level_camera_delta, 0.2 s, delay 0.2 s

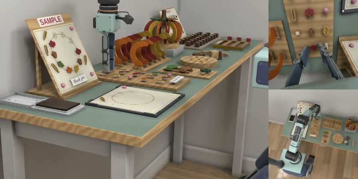R -85 359 1521, 0 100 1, -27 0 -96, 36. Base. Camera 401, 0 28 96, 100 -2 0

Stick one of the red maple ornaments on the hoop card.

R500500500500500500484 B500500500
